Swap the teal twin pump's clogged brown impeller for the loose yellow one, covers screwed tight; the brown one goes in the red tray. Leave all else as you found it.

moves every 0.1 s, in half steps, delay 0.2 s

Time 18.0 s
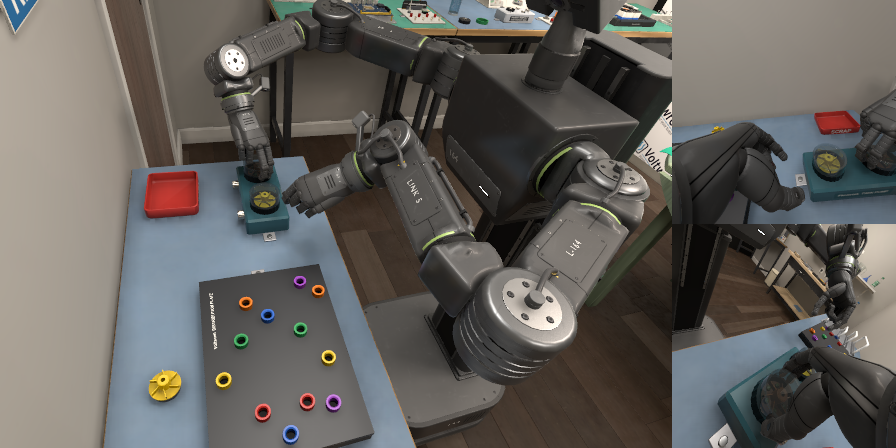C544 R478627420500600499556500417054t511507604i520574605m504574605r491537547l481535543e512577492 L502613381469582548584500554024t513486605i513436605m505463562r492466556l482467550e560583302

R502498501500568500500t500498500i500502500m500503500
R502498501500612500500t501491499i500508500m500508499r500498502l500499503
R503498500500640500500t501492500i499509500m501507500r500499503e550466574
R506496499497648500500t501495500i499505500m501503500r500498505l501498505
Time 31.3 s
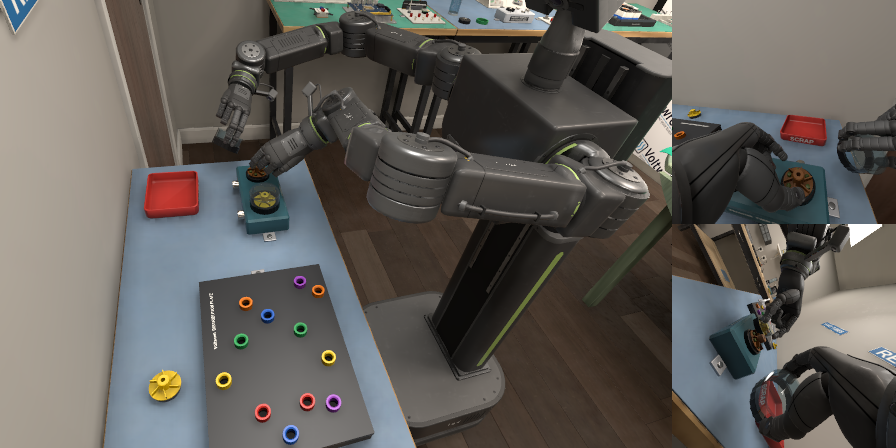C544 R460624439464579450528458414052t513507605i520571606m505571605r491537547l482535543e530588517 L481622417454578542567500574024t513486605i513436605m505463562r492466556l482467550e537571346

hold
hold
R505496496 L502498497
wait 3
Rt500520497i499490499
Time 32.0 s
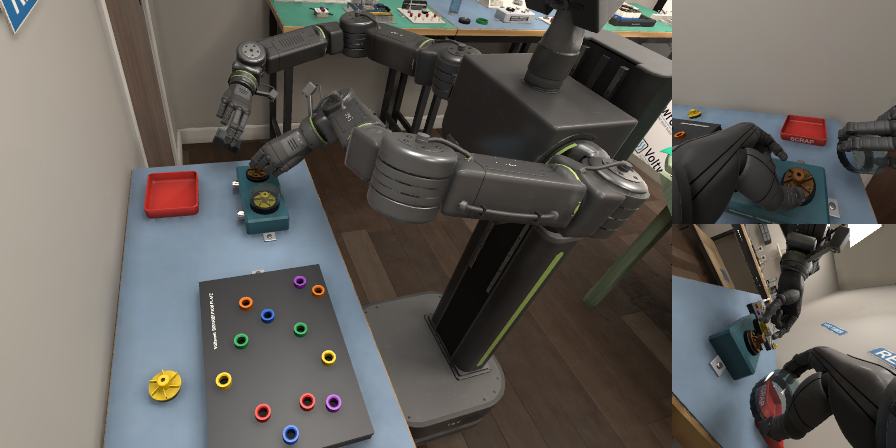C544 R460624438464578450528457414052t513507605i520571606m505571605r491537547l482535543e531588517 L481622417454578542567500574024t513486605i513436605m505463562r492466556l482467550e537571345

hold
hold
L494510501498502499500t500496500i500503500e496518505
L486522505495504496500t500495500i500505500e494534508
L483528510493506492500t500495500e493540512
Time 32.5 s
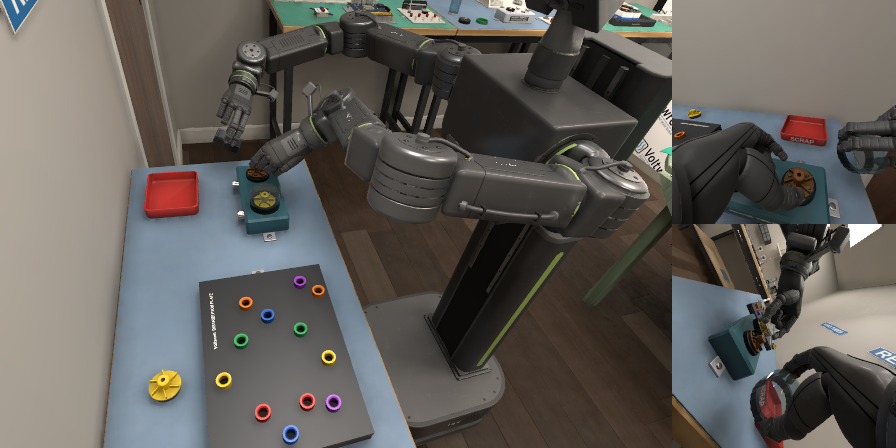C544 R460624438464578450528457414052t513507604i520571605m505572605r491537547l482535543e531588517 L481622417454578542567500574024t513486605i513436605m505463562r492466556l482467550e537571345

L484528508492506491500t500495500i500505500e494536515
L491518506t500496500i500504500e495530514
Lt500496500i500505500
Lt500495500i500505500
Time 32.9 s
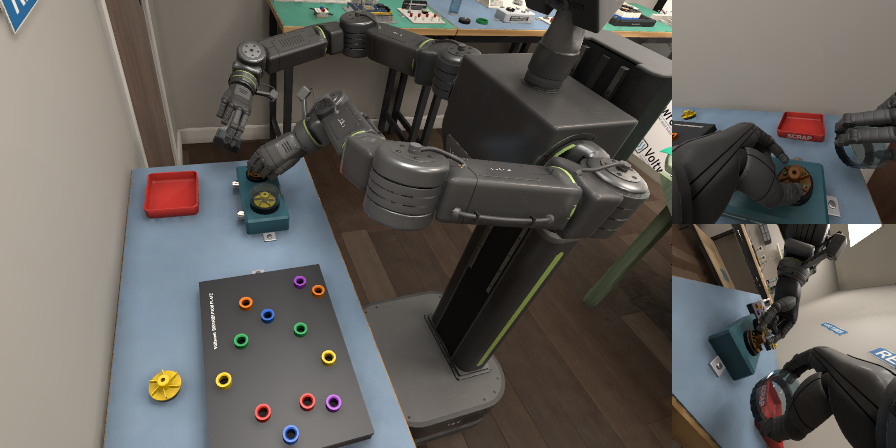C544 R460624438464578450528457414052t512507604i520571605m505572605r491537547l482535543e531588517 L479625418458581541569500573016t513481605i513441605m505464562r492466556l482467550e537576347

L503500500i500505500
Lt500496500i500505500
Lt500495500i500505500
Lt500500499i500506500
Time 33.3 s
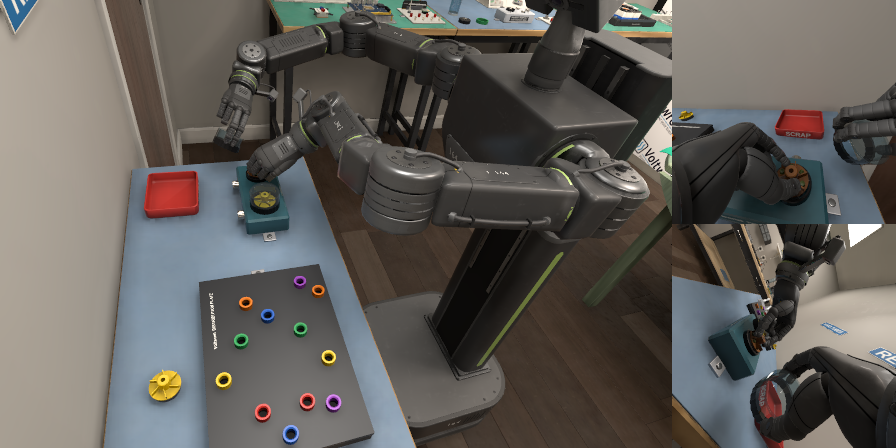C544 R460624438464578450528457414052t512507604i520571605m505572605r491537547l482535543e531588517 L478627418459582540569500572008t513475605i513446605m505464562r492466556l482467550e536578347

Lt500497499i500503499
Lt500493498i501507498m500500499r500500498l500500499
L501496498t501488497i501508497m500500497l500500498
L503484500t501490497i501507497r500500497l501500498
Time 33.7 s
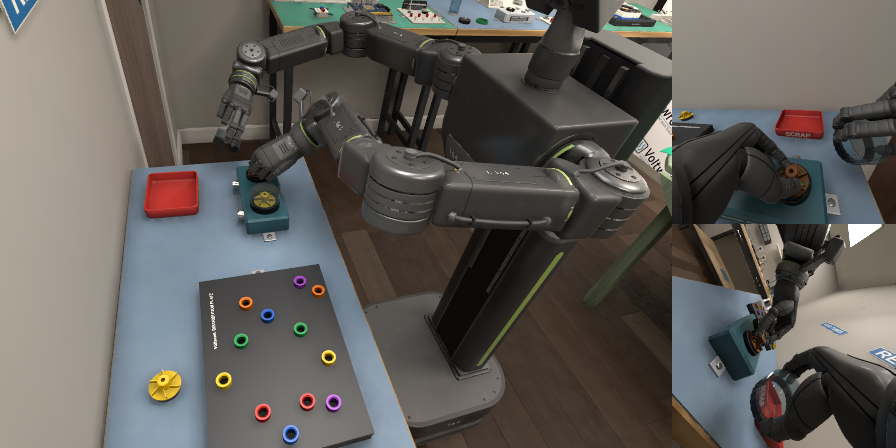C544 R460624438464578450528457414052t512507604i520571605m505572605r491537547l482535543e531588517 L478627418459582540570500572006t513475605i513450606m505463562r492466556l482467550e536578347

L501468498t501494498i501504498m500500497l501500498e502478501
L503452500t501495499m500500497r500500498l501500498e503464502
L501442498r500500498e505454504
L491448496500502500500t500495499r500499498l500499499e504464501
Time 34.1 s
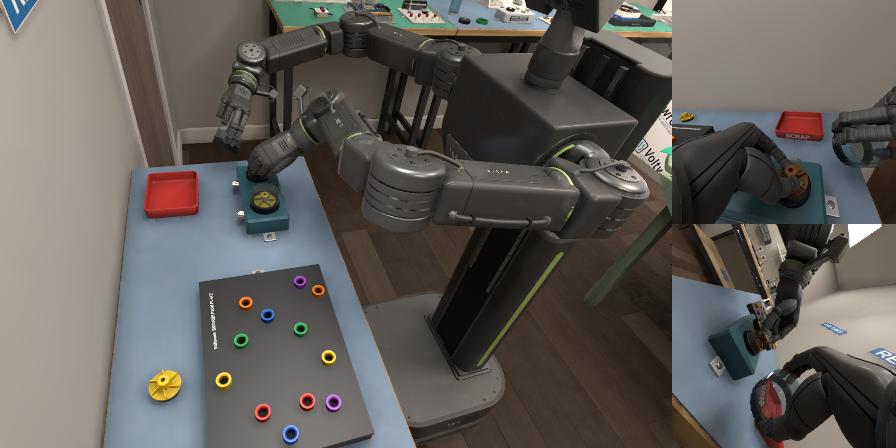C544 R460624438464578450528457414052t512507604i520571605m505572605r491537547l482535543e531588517 L478624418459582540570500572005t513474604i513449605m505463559r492466553l483467548e536577347

L474464491e502478504
L446488485500504500500
L418508480500506500500e494532508
L397522474500508500500e493554510
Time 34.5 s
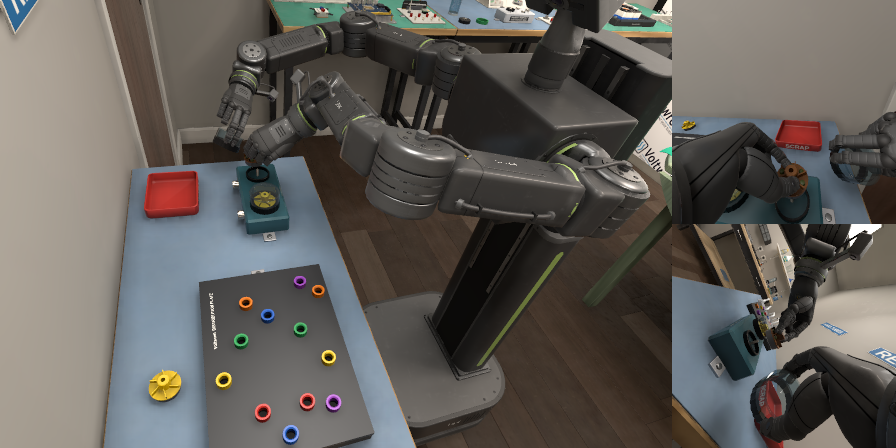C544 R460624438464578450528457414052t512507604i520571605m505572605r491537547l482535543e531588517 L476617418459582540570500571005t513474604i514449605m505463557r492466551l482466546e537571347

L387528471500508500500e493570517
Re495504496 L381532469500508503500t501493499i500506499l500500499e490568530
L379534468500508503500t501492498i501507498m500500499r500499499e494562548
L384536469500508503500i501508498m500500498r500499498l500500498e493550567
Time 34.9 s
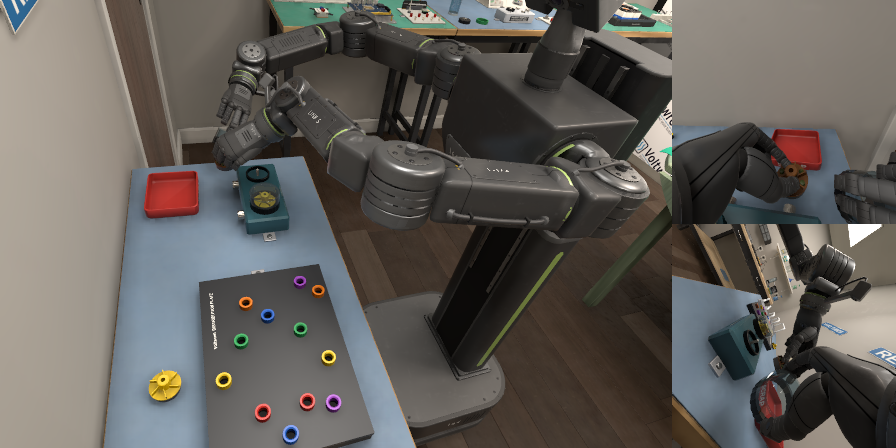C544 R460624438464578450528457414052t512507604i520571605m505572605r491537547l482535543e531588517 L460620415462583542573499568005t513474604i513449605m505463557r492466551l482466546e536577349

L390532471500508503500t501491497i501509497m500500498
L409526475i501510497m500500498r500499498l500499498
L431518479500504503500m500500498
L459512485r499499498
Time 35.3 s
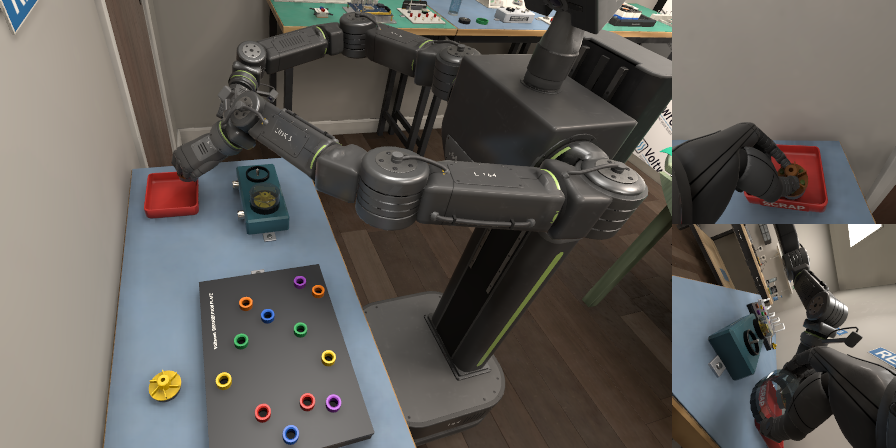C544 R460624438464578450528457414052t512507604i520571605m505572605r491537547l482535543e531588517 L442626410464582544576499565004t513473604i513449605m505463555r492465549l482466544e535585357

hold
Lm500499499
Lt501494498i501506498
Lt501496499i501504499m500500501r500501501l500500501
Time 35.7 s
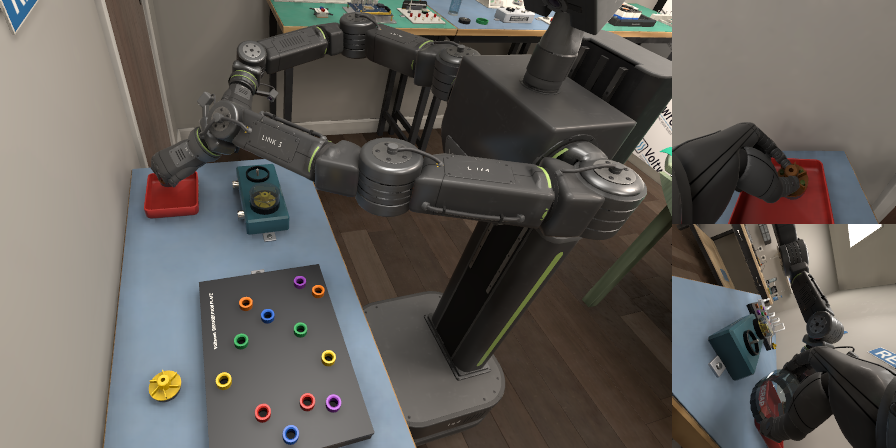C544 R460624438464578450528457414052t512507604i520571605m505572605r491537547l482535543e531589517 L435628408464582544577499564004t513473604i513450605m505463554r491464547l482465543e536588367

Lm500501502r500501502l501501502
Lt500495499m500501503r500501503
hold
L507496498
hold
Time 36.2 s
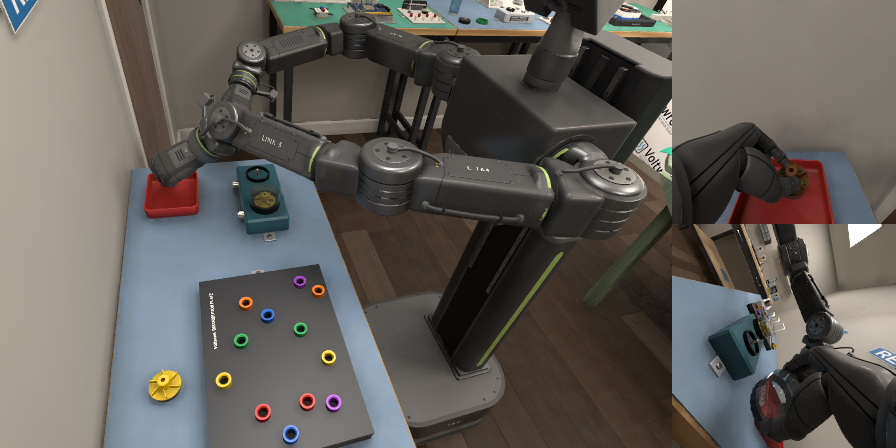C544 R460624438464578450528457414052t512507604i520571605m505572605r491537547l482535543e531589517 L434628408464582544577500564005t513474604i513449606m505463555r491465549l482466545e536588368

L507496498
hold
L507498498
hold
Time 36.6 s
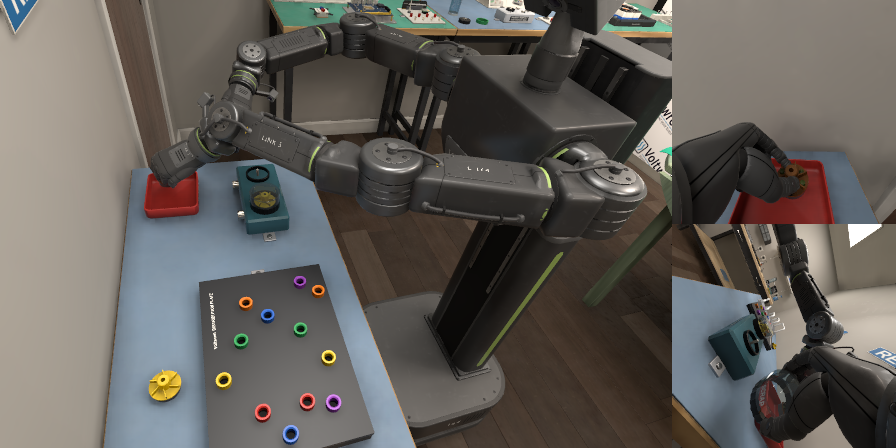C544 R460624438464578450528457414052t512507604i520571605m505572605r491537547l482535543e531589517 L435628408463582544577500564005t513474604i513449606m505463556r491465550l482466545e536588367

hold
hold
L507514498
L507530498500500503500
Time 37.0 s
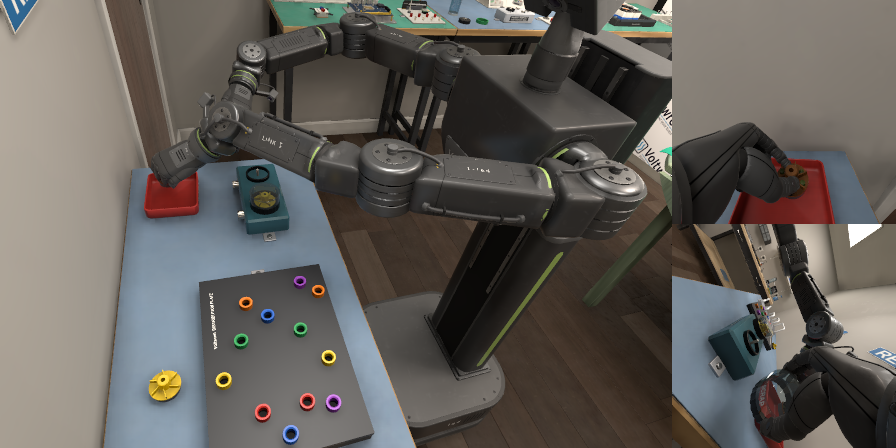C544 R460624438464578450528457414052t512507604i520571605m505572605r491537547l482535543e531589517 L435628408463582544577500564005t513474604i513449606m505463556r491465550l482466545e536588367

L506542495502500504500
L506544495501500506500
L506532495
hold
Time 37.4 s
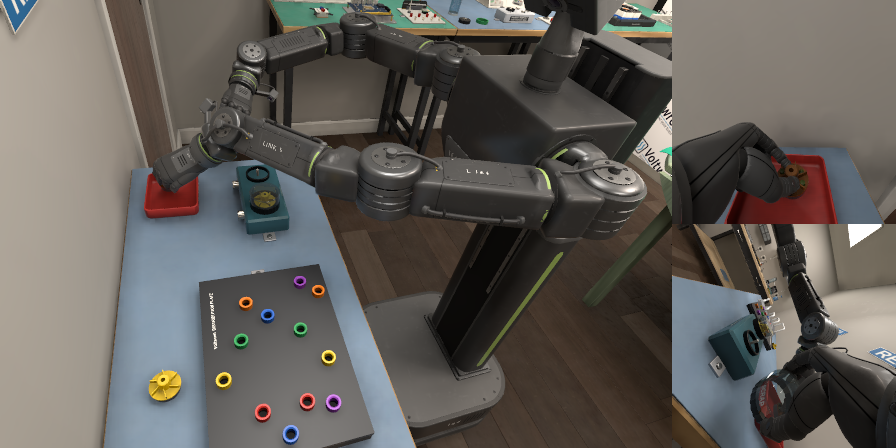C544 R460624438464578450528457414052t512507604i520571605m505572605r491537547l482535543e531589517 L435631408463582544577500564005t513474604i513449606m505463556r491465550l482466545e536590366

L505506496
hold
hold
hold
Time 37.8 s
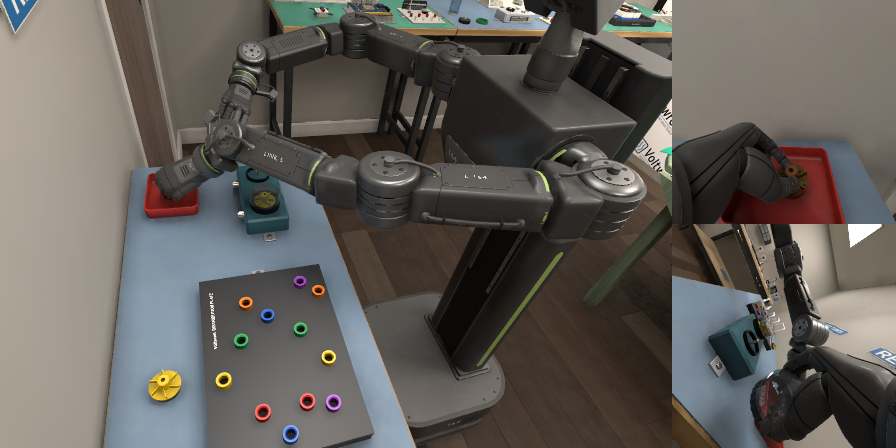C544 R460624438464578450528457414052t512507604i520571605m505572605r491537547l482535543e531589517 L435635408461581544577502564005t513474604i513449606m505463556r491465550l482466545e536593366

Lt501497499i500504499l500500501
Lt500499500i500501500l500500501
Lt500501500i500499500l500500499
L504494498t500501500i500499500l500500499
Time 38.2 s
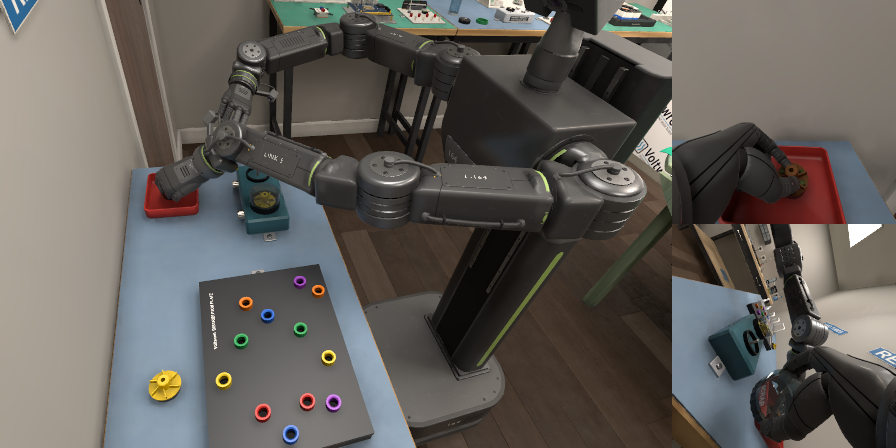C544 R460624438464578450528457414052t512507604i520571605m505572605r491537547l482535543e531589517 L435636408461581544577502564005t513474604i513449606m505463556r491465550l482466546e536593366

L505476496t500502500i500498500
L507458490t500502500i500497500
L518454456502494501500t500505500i500493500m500500501r500500501l501500501e496470435
L529464420502488501500t500510500i499489500m500501503r500500502
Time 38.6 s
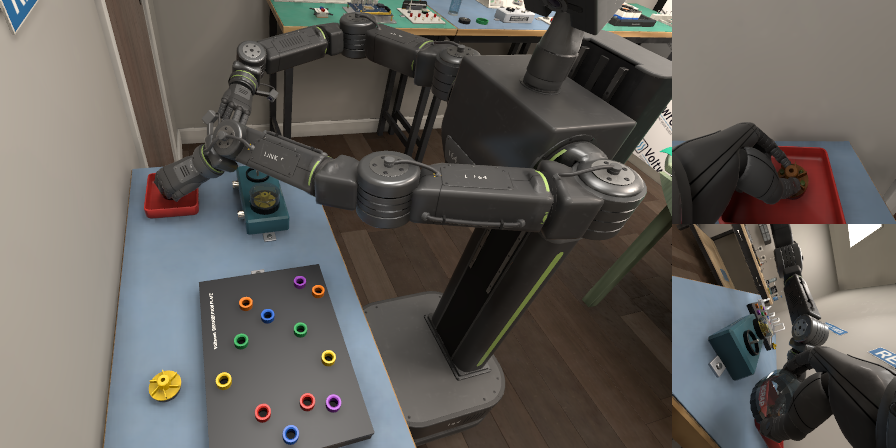C544 R460624438464578450528457414052t512507604i520571605m505572605r491537547l482535543e531589517 L435635408461581544577502564008t513475605i513448606m505463556r491465550l482466545e536593365

L540480385502482501500m500501503l500500501e506492370
L543490368503478502500m500500504r500500502l500500501e517506366
L546494360503476502500l500500501
L547498358503476502500m500499502r500500502l500500501
